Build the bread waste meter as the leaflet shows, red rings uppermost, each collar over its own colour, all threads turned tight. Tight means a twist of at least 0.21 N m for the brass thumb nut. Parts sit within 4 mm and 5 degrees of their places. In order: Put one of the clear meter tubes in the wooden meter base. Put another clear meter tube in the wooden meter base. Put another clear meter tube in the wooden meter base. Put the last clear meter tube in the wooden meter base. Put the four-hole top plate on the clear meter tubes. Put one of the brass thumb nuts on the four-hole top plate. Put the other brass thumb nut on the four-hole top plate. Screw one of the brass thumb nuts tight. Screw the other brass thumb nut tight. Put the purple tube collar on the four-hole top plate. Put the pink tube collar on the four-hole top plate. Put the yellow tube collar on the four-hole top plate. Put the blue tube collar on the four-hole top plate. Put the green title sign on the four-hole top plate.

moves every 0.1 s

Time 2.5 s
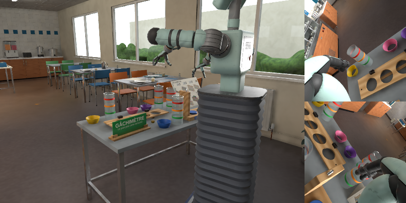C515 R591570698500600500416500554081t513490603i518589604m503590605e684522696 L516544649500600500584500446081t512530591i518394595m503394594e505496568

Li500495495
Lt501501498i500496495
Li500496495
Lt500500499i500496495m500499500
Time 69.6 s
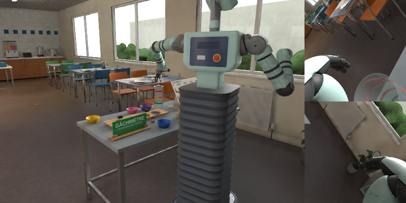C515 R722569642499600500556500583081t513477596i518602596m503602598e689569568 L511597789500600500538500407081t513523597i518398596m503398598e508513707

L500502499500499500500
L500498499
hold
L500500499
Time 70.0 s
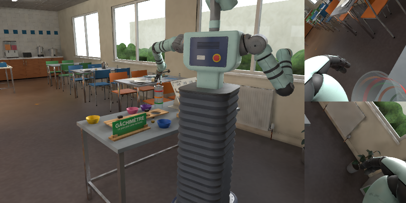C515 R721569642499600500556500583081t513477596i518602596m503602598e689569568 L511599789500600500540500408081t513523597i518398596m503398598e508514707

L500508499
L501516499
L500519499
L501517499501500500500
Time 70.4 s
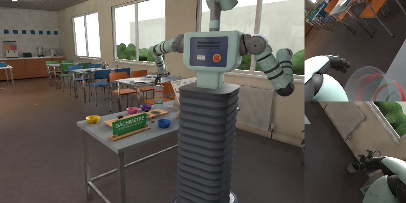C515 R721569642499600500556500583081t513477596i518602596m503602598e689569568 L511606790500600500540500408081t513523597i518398596m503398598e511519708

L501510499
hold
hold
hold
hold
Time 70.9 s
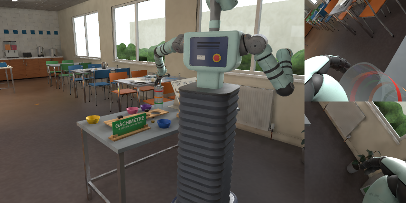C515 R721569642499600500556500583081t513477596i518602596m503602598e689569568 L512609790500600500540500408081t513523597i518398596m503398598e512522708

Lt501501500i501505504m500505505
Lt503496503i501509505m500511504
Lt504488506i501513505m500514503
Lt500487506i500513505m500514503
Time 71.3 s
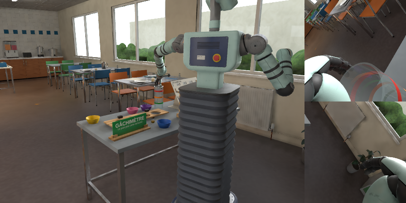C515 R721569642499600500556500583081t513477596i518602596m503602598e689569568 L512609790500600500540500408081t516516601i519409602m503410602e512522708

Lt498488504i499514503m500512502
Lt496492502i499514503m500510502
Lt497493501i499514502m500512501
Lt497491501i500514502m500513500
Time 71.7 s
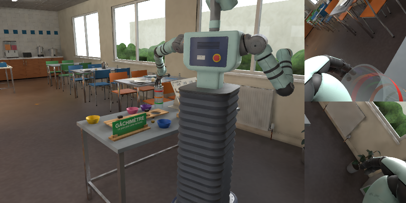C515 R721569642499600500556500583081t513477596i518602596m503602598e689569568 L511609790500600501540501408081t512513601i518416604m503417604e512522708

Lt497488502i500514502m500514500
Lt497487502
Lt497488502
Li499514501
L501496497t500488502
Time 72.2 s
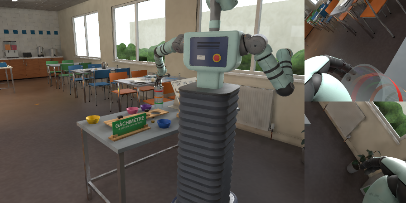C515 R721569642499600500556500583081t513477596i518602596m503602598e689569568 L511609790500600501540501408081t511512601i518416604m503417604e512522708

L505482493499501500500
L510467487500502500500i499512501
L518461477500504500500
L526461468500506500500t498488502
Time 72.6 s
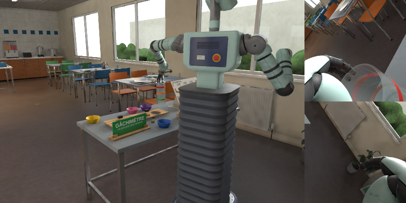C515 R721569642499600500556500583081t513477596i518602596m503602598e689569568 L518596783499600501535501406081t513512602i518416603m502417604e505510705

L529462465500507500500
L530463465499507499500
L530464466499507499500
L529465467499507500500
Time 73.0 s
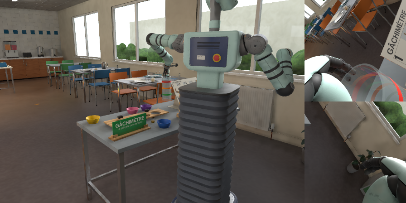C515 R721569642499600500556500583081t513477596i518602596m503602598e689569568 L531581768500600502525502403081t513512602i518416603m502417604e497497699

L529465466499506500500
L530463466499506499500
L531463468499507500500
L533463470499507500500
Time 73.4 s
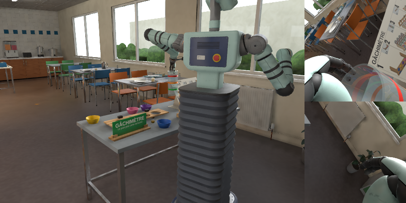C515 R721569642499600500556500583081t513477596i518602596m503602598e689569568 L545566755500600502516502401081t513512602i518416603m502417604e494489693

L535463473499507500500
L537463476499507500500
L539464480500507500500
L540464484500507500500e511496511
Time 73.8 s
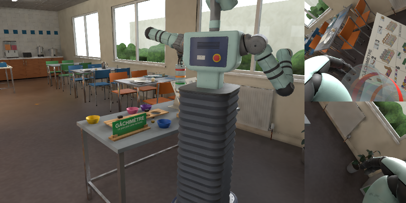C515 R721569642499600500556500583081t513477596i518602596m503602598e689569568 L561551746500600502505502400081t513512602i518416603m502417604e495487694

L541464486499507500500
L543464488500507500500
L543464489500507500500
L542464489500507499500
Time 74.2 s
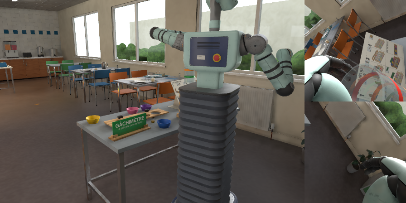C515 R722569642499600500556500583081t513477596i518602596m503602598e689569568 L580536742500600501495501400081t513512602i518416603m502417604e504486702

L542465488500507499500
L542469488500506500500
L543481489500506500500
L542497489500507500500
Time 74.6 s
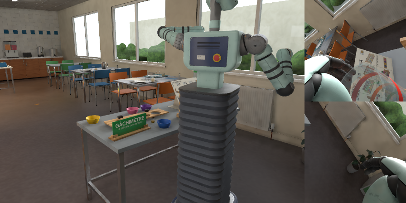C515 R721569642499600500556500583081t513477596i518602596m503602598e689569568 L597526738500600501486501401081t513512602i518416603m502417604e519484711

L529518492501505500500
L515535496501503499500
L504542497
L499543498
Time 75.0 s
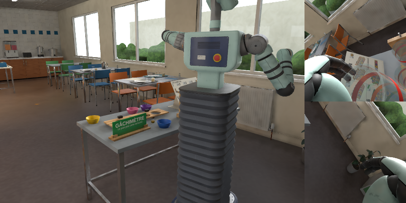C515 R722569642499600500556500583081t513477596i518602596m503602598e689569568 L607542736500600502481502402081t513512602i518416603m502417604e527491715

L497544499
L498543499
L499543499e504521503
L500543499
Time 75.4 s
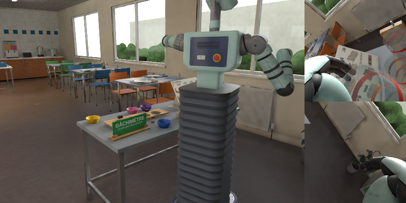C515 R722569642499600500556500583081t513477596i518602596m503602598e689569568 L606562736500600502481502402081t513512602i518416603m502417604e528501717

L499542499
L498543498
L498543498
L499542499
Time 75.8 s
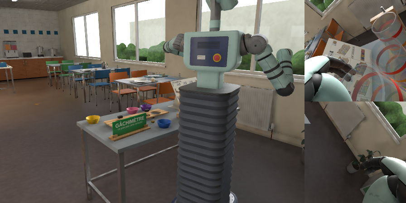C515 R722569642499600500556500583081t513477596i518602596m503602598e689569568 L606580736500600502481501402081t513512602i518416603m502417604e530513717

L499537499
L499531499
L499517498
L499504498
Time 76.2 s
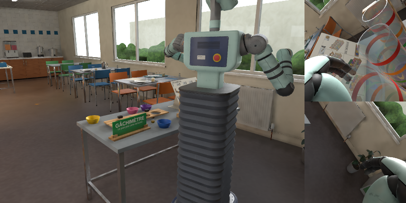C515 R722569642499600500556500583081t513477596i518602596m503602598e689569568 L606593736500600502481502402081t513512602i518416603m502417604e532522716

L499498499
hold
hold
hold
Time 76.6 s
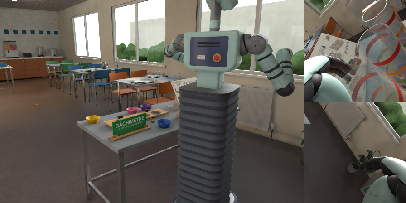C515 R722569642499600500556500583081t513477596i518602596m503602598e689569568 L606593736500600502481502402081t513512602i518416603m502417604e532522716

L499498500
hold
L499498500
hold
hold
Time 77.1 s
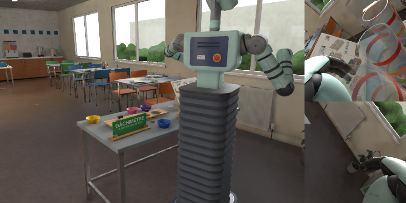C515 R722569642499600500556500583081t513477596i518602596m503602598e689569568 L606594736500600502481502402081t513512602i518416603m502417604e532522716

hold
L499500500e502498501
L499502501
L500502501
